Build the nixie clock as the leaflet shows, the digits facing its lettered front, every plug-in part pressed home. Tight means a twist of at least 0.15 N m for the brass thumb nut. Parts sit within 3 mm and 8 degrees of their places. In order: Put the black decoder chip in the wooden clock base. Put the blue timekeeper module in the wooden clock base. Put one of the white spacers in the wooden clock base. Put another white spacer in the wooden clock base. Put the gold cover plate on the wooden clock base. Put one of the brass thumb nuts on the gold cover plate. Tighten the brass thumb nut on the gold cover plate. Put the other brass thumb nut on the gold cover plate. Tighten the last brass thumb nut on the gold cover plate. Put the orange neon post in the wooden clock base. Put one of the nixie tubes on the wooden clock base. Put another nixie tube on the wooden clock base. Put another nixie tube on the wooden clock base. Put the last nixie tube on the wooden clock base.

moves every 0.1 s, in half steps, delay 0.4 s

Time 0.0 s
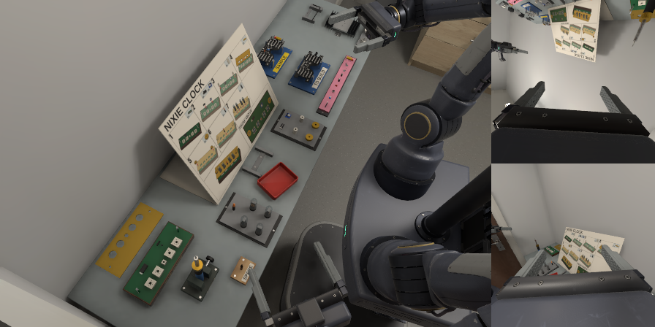C559 R569655438408507460461505592110e644600407 L526657297467512594408519465110e599601270

hold
B500500495
B500500482
B500500465
B500500450
B500500440
B500500433
B500500432
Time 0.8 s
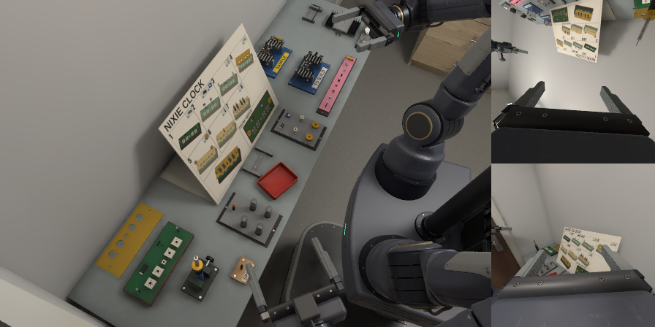C559 R574655441406507465466505594110e648600406 L524657302472512595407519470110e595601272

B500500440
B500500451
B500500465
B500500484
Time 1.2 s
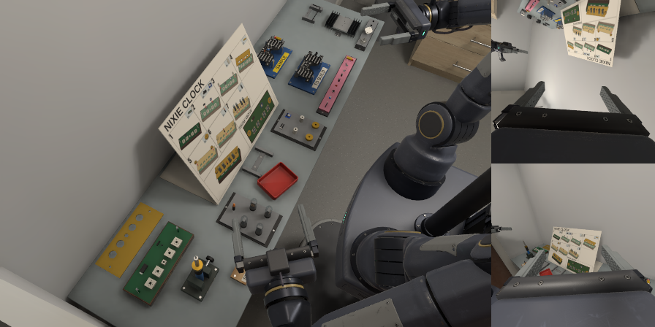C559 R594655449402507483484505599110e660600401 L518657323490512599403519488110e583601279

hold
hold
hold
hold
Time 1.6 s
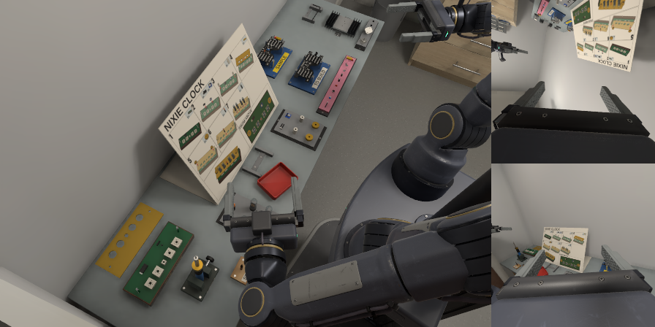C559 R606655452400507494494505600110e666600397 L517657334501512599402519499110e576601284

L506504510496508500460
L511508524489516502460
L517514541481526504460
L525520555475536505500
L531528570468548509460
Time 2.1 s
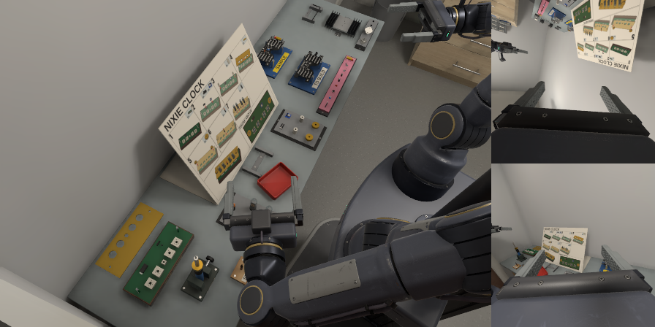C559 R606655452400507494494505600110e666600397 L517658335503513599402519500110e576601284

L534534579464556514460
L536540586463560519460
L535544588464564525471
L535546588467566531500
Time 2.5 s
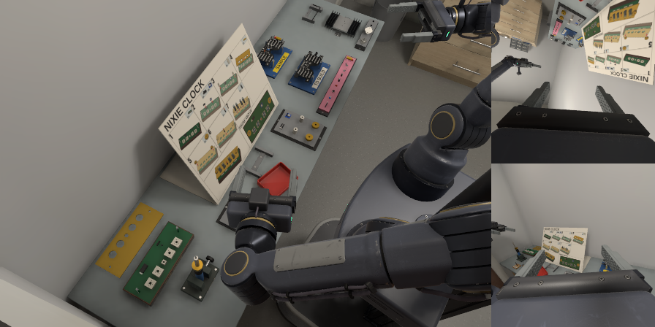C559 R606655452400507494494505600110e666600397 L523663348531534589405516527069e572601285

L533548589471564533500
L531552590474564536500
L527552586478564538500
L523554588485564541500
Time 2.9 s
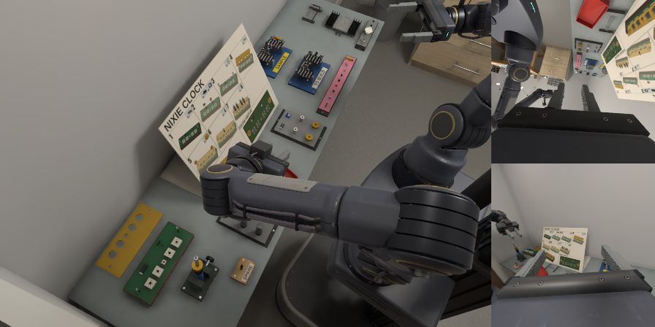C559 R605655452400507494494505600110e666600397 L530671364555559560421512560033e557603292

R503498498 L521556589489562541500
L520556587493560541500
L519558588498560540500
L517558589501558538500
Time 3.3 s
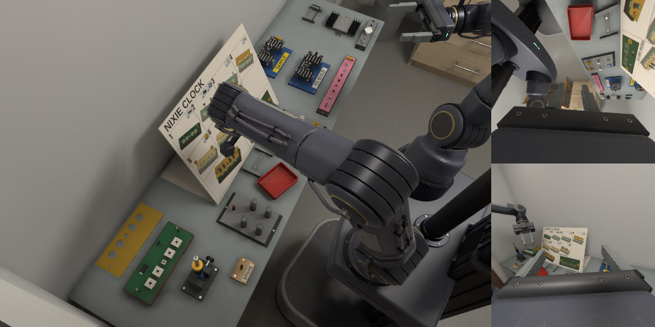C559 R605655452400507494494505600110e666600397 L535683384554581521455507589033e545606312

L516560592504558539500
L513558587507554535500
L513558583510552533500
L509548568511542526500
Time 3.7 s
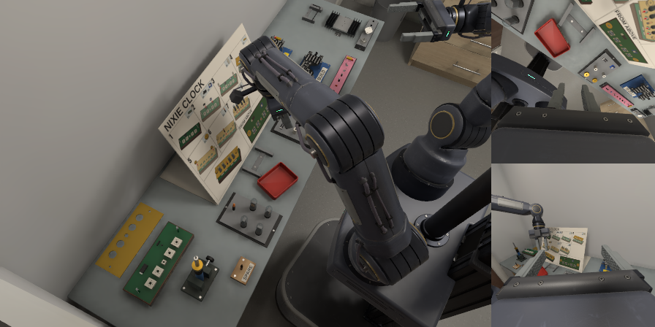C559 R606655452400507494494505600110e666599397 L539695404532595498498503600033e543612335

L510538557509534520500
L506526538508522514500
L505518525506516510500
L502508511
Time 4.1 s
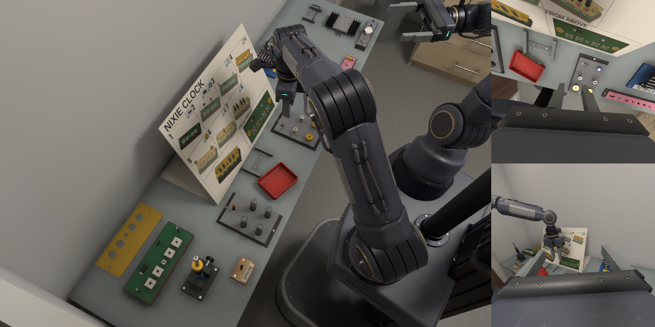C559 R606655453400507494494505600110e666600397 L543708423506600496536501593033e548618352

L499502503503502501500
hold
L500498496
R501500497
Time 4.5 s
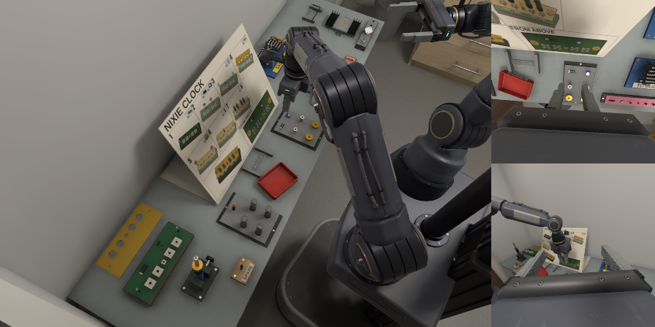C559 R606655453400507494494505600110e666599397 L543712428500600499545501589033e550621357

R501508497e501510502 L501508497e500510500
R501524497e500526500 L501524497e501526502
R501536497e499538498 L501536497e500540500
R500534496e499538498 L501534497e500538500
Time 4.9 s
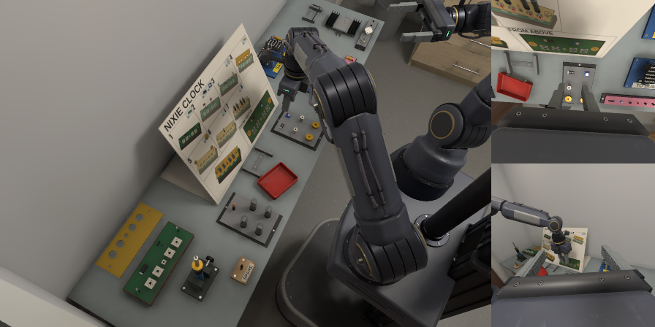C559 R606655453400507494494505600110e666600397 L543712428500600500545500589033e550620357

R500520496e501524497 L501520497e500524500
L501506497
hold
hold
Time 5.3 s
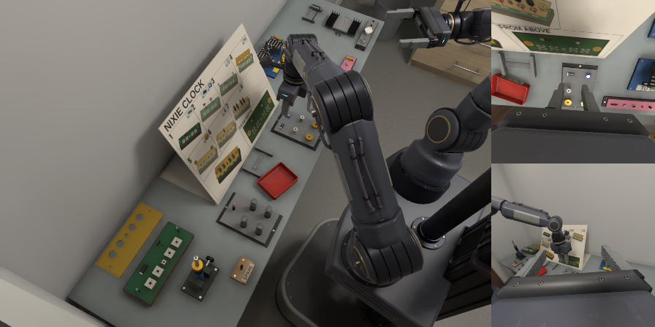C559 R606662453400507494494505600110e666606397 L543719428500600500545500589033e550627357

hold
hold
R501498497 L498516497
L496532493
L495548491
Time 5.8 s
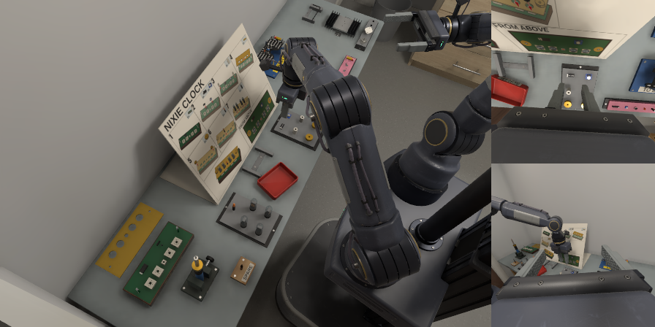C559 R606663452400507494494505600110e666607397 L543720428500600500545500589033e550628357

L493556492
L494552494
L497546495
L501532497
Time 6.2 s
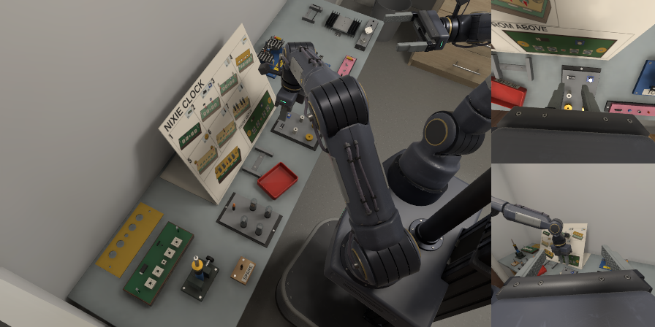C559 R606663452400507494494505600110e666607397 L543727427500600500545500589033e549630359

L501522497
hold
L501502497
hold
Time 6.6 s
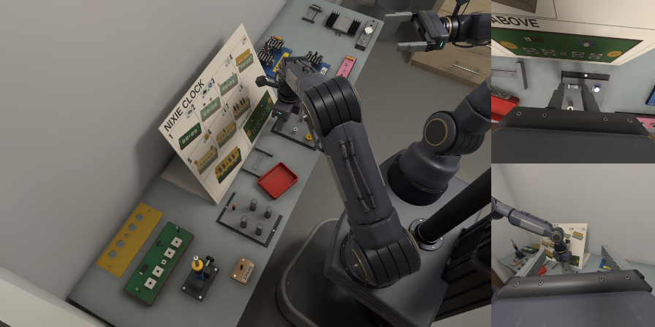C559 R606663452400507494494505600110e666607397 L542736427500600500545500589033e548634362

hold
L501500497500500500467
hold
hold
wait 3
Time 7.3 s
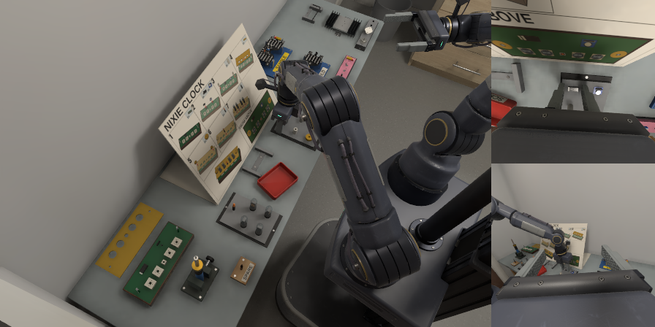C559 R606663452400507494494505600110e666607397 L542737427500600500545500589033e548634362

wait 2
L501488497
L500474496
L496454493
L491442489
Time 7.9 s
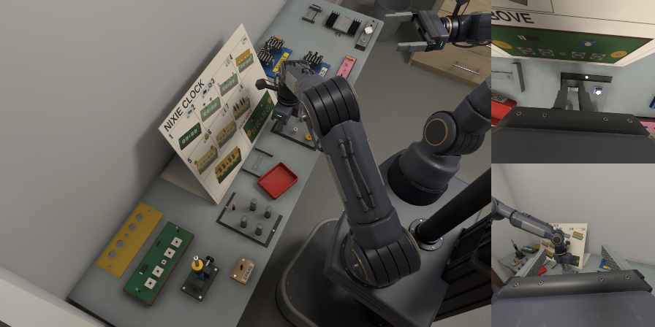C559 R606663452400507494494505600110e666607397 L542737427500600500545500589019e548634362

L481436474
L468436456
L453444435
L440452419
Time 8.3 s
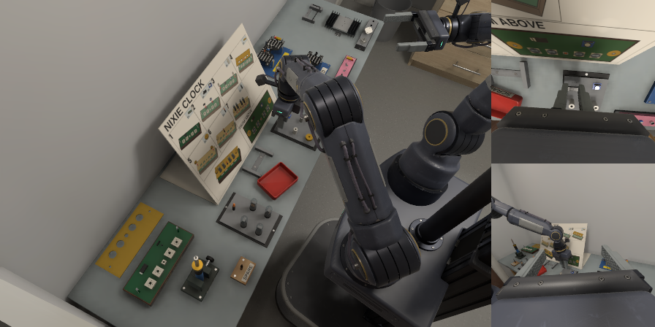C559 R606663452400507494494505600110e666607397 L541729426500600500545500589019e548630359

L432468410
L428480408
L426488404
L425494402
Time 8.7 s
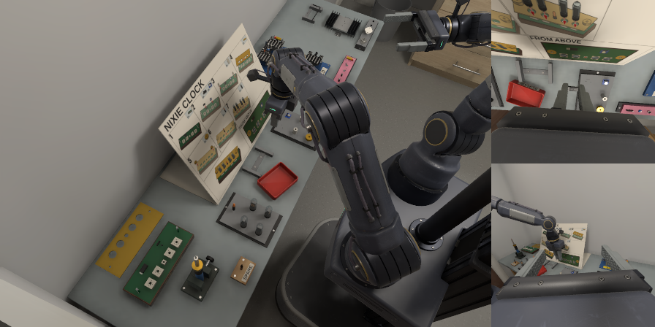C559 R606663452400507494494505600110e666607397 L530716412500600500545500589019e546623345

L425498402
L427498406
L429498405
L428498403
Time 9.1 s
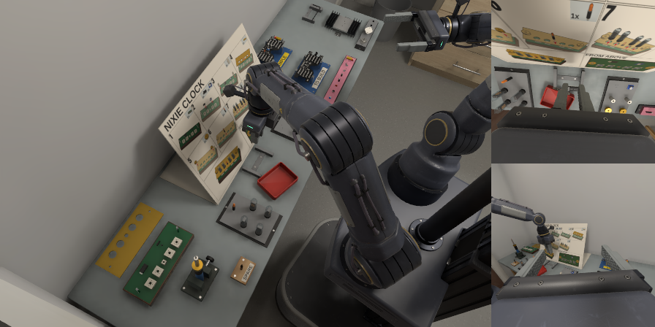C559 R606663452400507494494505600110e666607397 L516714394500600500545500589019e542619330

L426500404
L427500406
L426498404
L428498403
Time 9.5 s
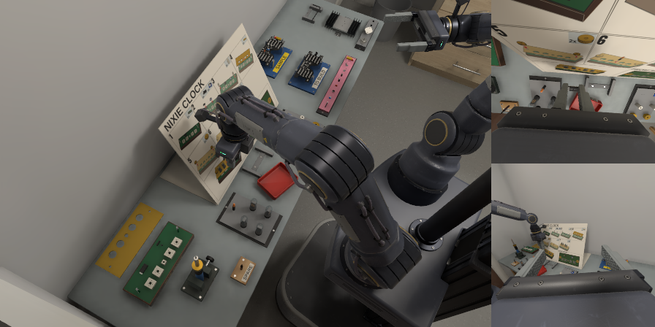C559 R606663452400507494494505600110e666607397 L498714372500600500545500589019e540618318

L426498404
L426500404
L429500405e476518470
L430500407e474522471
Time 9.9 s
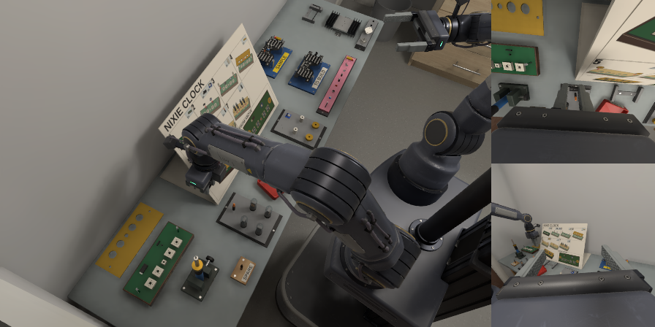C559 R606663452400507494494505600110e666607397 L484714354500600500545500589019e537619310

L426506404
L431516408
L438528416
L447540429
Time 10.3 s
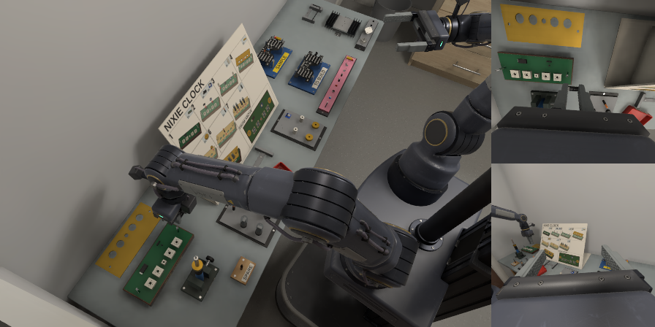C559 R606663452400507494494505600110e666607397 L468714334500600500545500589019e532623304

L460550447
L473556465
L488546484
L497534495
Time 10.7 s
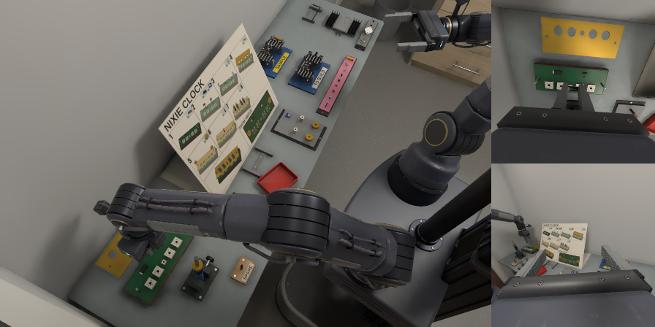C559 R606663452400507494494505600110e666607397 L454720316501600500545500589019e524630300

L502518499
hold
hold
hold
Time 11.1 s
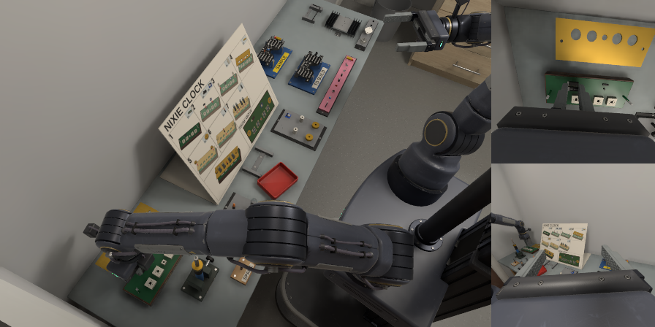C559 R605663452400507494494505600110e666607397 L450730312500600500545500589019e519636299

hold
L503498501
L503496501
L503496501
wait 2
L503498501
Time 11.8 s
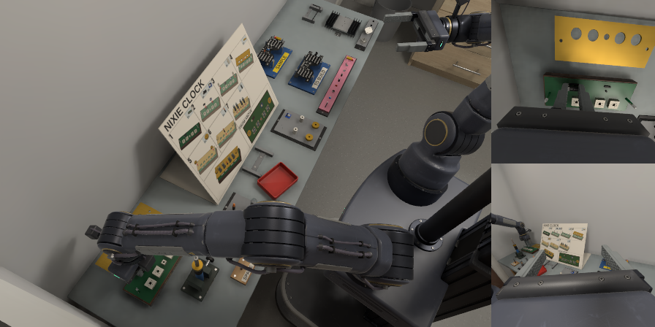C559 R606663452400507494494505600110e666607397 L451731312500600500545500589019e519636300

L501498502
hold
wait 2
L502504499
L502508499
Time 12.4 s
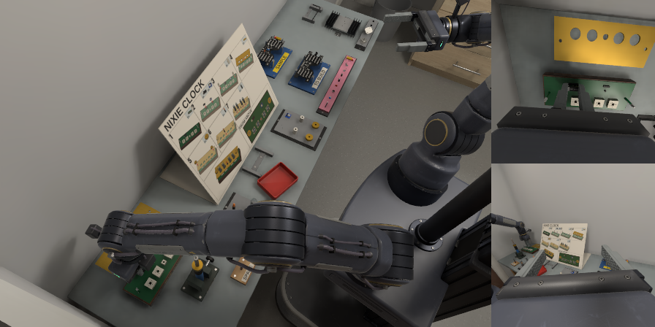C559 R606663452400507494494505600110e666607397 L450731312500600500545500589019e519636300

hold
hold
hold
L503502501
L503506501
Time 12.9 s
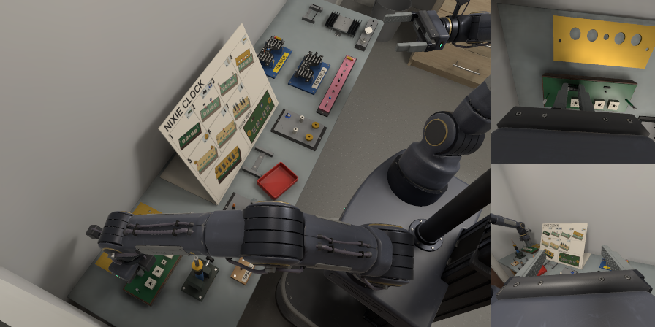C559 R605663452400507494494505600110e666607397 L451732312500600500545500589019e519637300

L502508499
L502512499
L502514499
L502518499
hold
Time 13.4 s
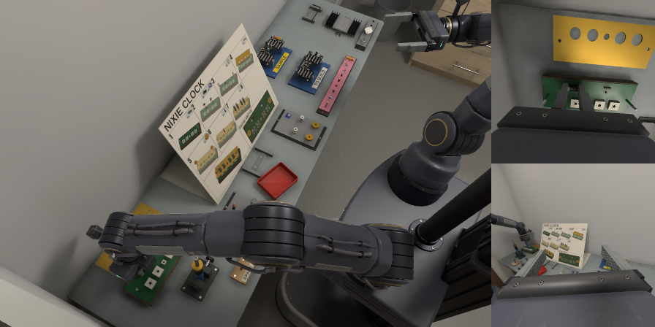C559 R606663452400507494494505600110e666607397 L451732312500600500545500589019e519637300

hold
L502522499
L502526499
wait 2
L502518499
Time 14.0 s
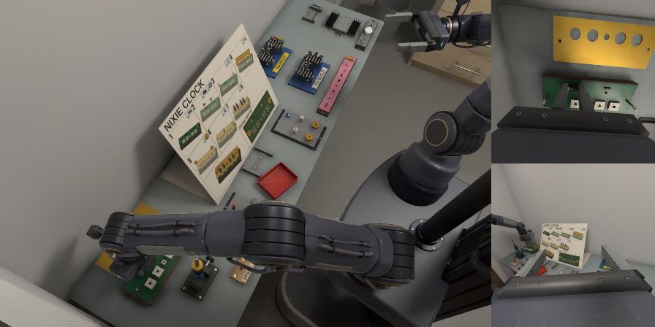C559 R606663452400507494494505600110e666607397 L450733312499600500545500589020e518637300

L502510499
L502502499
L502496499
L502494499
hold
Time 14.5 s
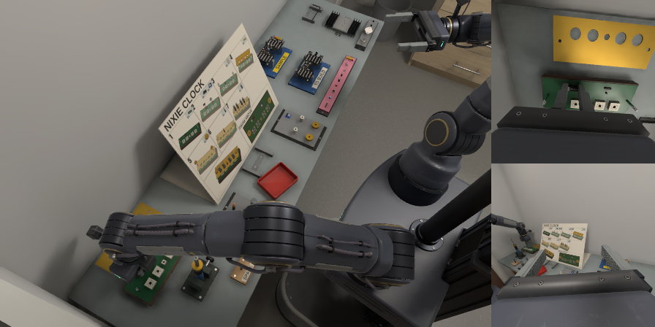C559 R606663452400507494494505600110e666607397 L450733312500600500545500589019e518637300

hold
L502494499500500500510
L503494501500500500509
hold
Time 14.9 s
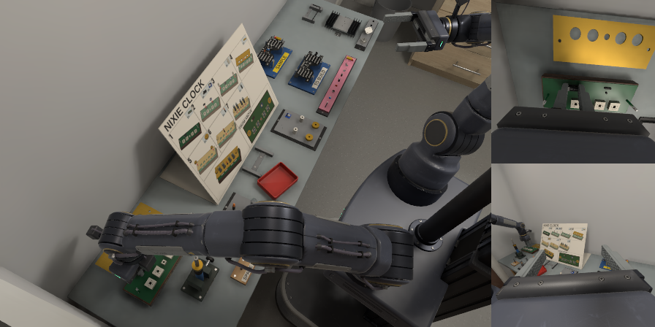C559 R605663452400507494494505600110e666607397 L450733312500600500545500589019e519637300

hold
hold
L502500499
hold
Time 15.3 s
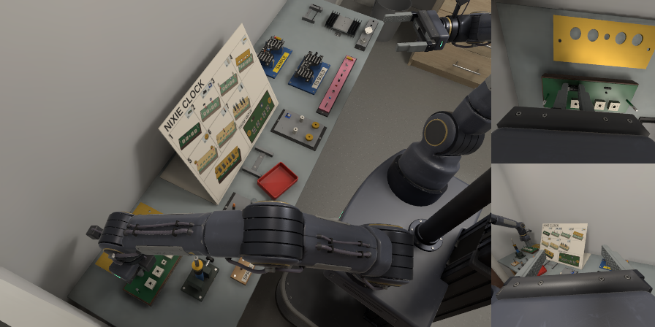C559 R605662452400507494494505600110e666607397 L450732312500600500545500589026e519637300

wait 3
L502480499
L502462499
L504448502
L508444509
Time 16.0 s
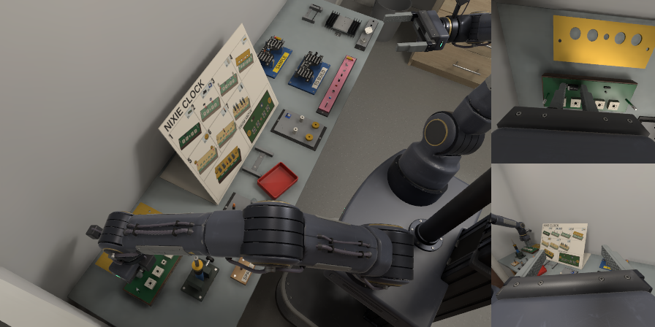C559 R606663452400507494494505600110e666607397 L451732312500600500545500589028e519637300

L521448525
L538458545
L553466568
L566472587
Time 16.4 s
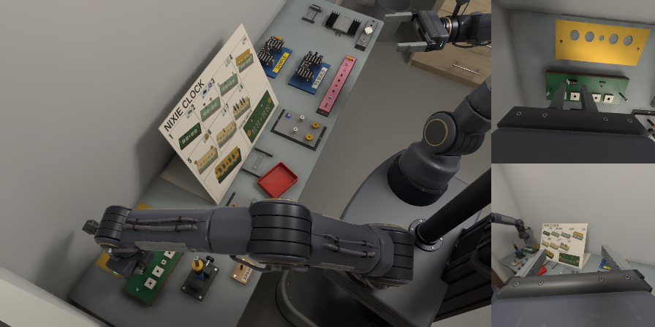C559 R606663452400507494494505600110e666607397 L451723313500600500545500589028e522633300

L575480593
L577486597500500500500
L576490595
L577492597
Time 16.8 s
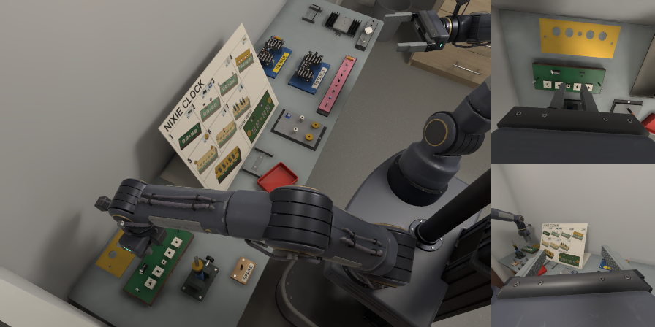C559 R606663452400507494494505600110e666607397 L463715329500600500545500589028e529625303

L577496597
L578496598
L577498597
L574500596
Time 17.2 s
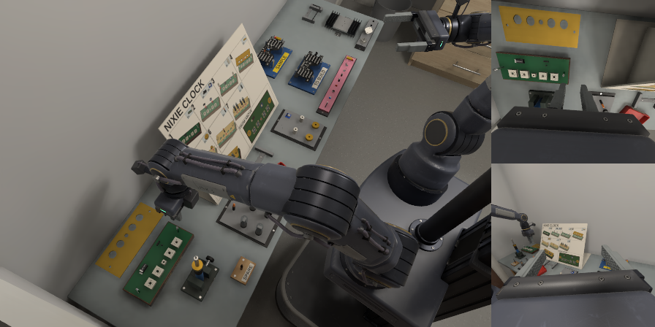C559 R606663452400507494494505600110e666607397 L477713347500600500545501589028e536620308

L574502596
L577502597
L575502593e505506548
L575502593e503508554
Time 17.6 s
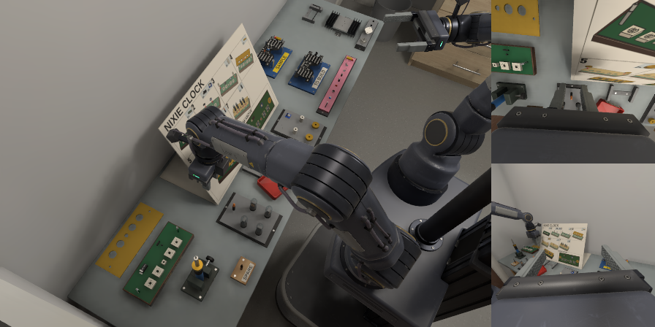C559 R606663452400507494494505600110e666607397 L493713368500600500545501589028e539618315

L574504596e507510560
L575506598e511512567
L575510593e513518571
L575512593
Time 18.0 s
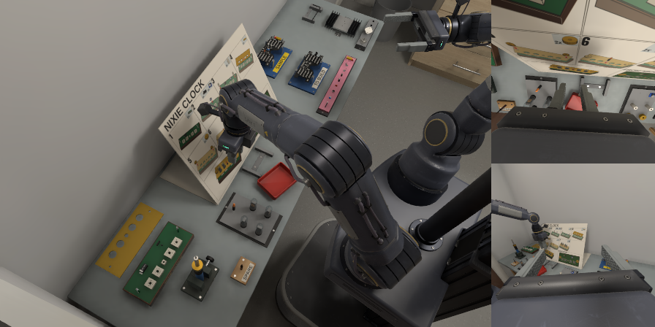C559 R606663452400507494494505600110e666607397 L511714391500600500545501589028e540619326

L575514593
L573518594
L572526592
L569532587
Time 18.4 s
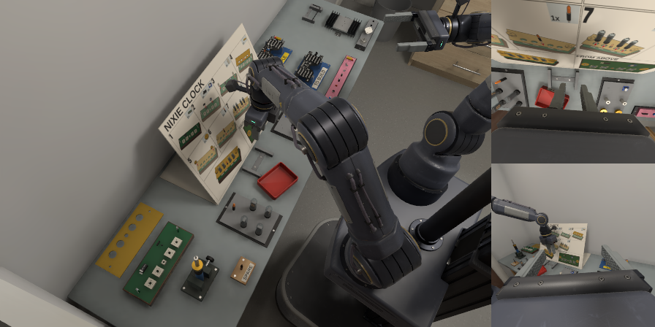C559 R606663452400507494494505600110e666607397 L525716409500600499545501589028e543622341

L560540576
L549546562
L531544538
L513534515
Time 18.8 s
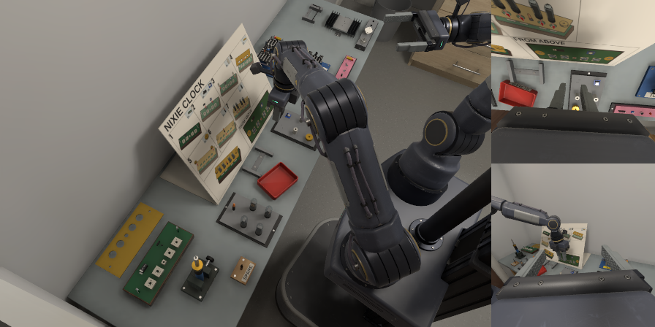C559 R606663453400507494494505600110e666607397 L542722431500600499545501589028e549630358

L502520503
hold
hold
hold
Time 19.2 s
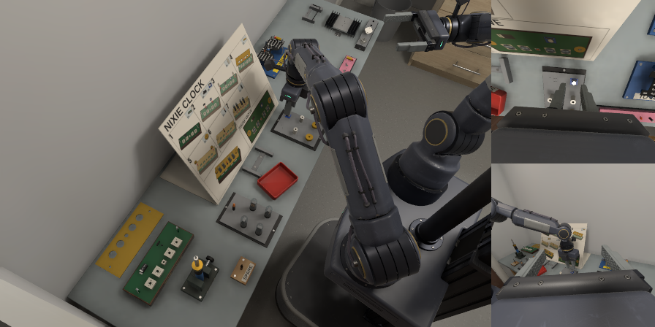C559 R606663453400507494494505600110e666607397 L548730438500600499545501589028e553637368

hold
L501498497
L500498496
hold
L500498496
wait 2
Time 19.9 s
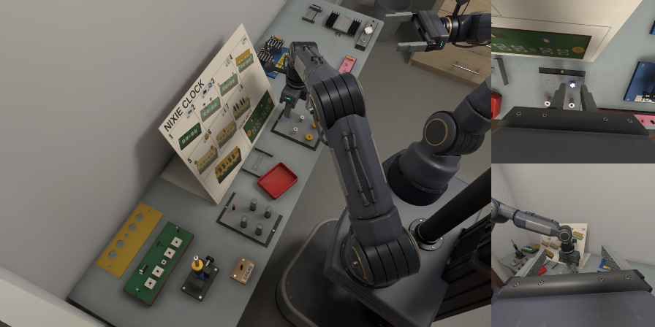C559 R606663452400507494494505600110e666607397 L548731438500600500545500589028e553637368

L501512497
L501524497
L501528497
L501520497
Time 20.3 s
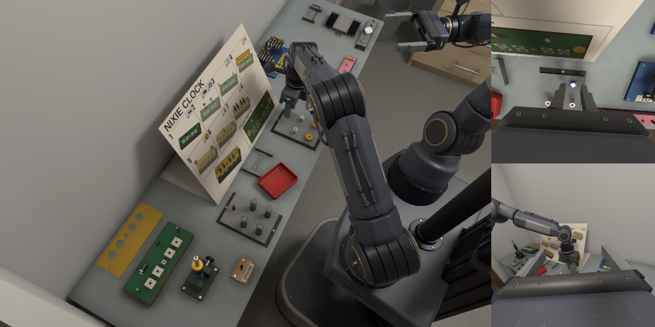C559 R606663452400507494494505600110e666607397 L548731438500600500545500589028e553637368

L501510497
L501502497
hold
hold
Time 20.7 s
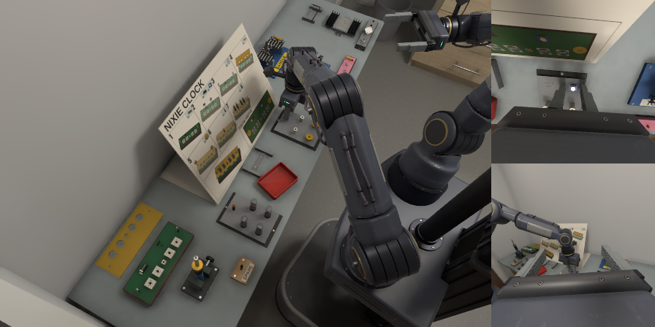C559 R606663453400507494494505600110e666607397 L548736438500600500545500589028e552639370

L501498497500500500472
hold
hold
hold
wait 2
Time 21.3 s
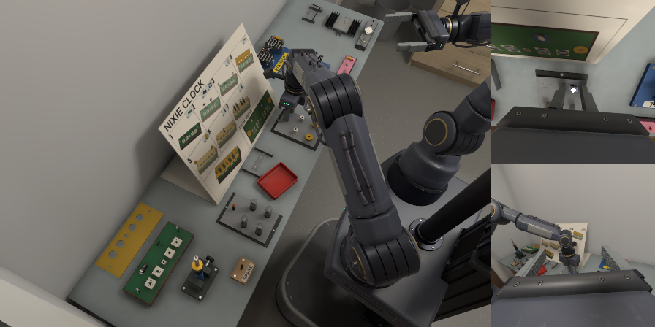C559 R606663452400507494494505600110e666607397 L548737438500600500545500589023e552640370

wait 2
L501486497
L500474496
L494464485
L487460470
L471458445
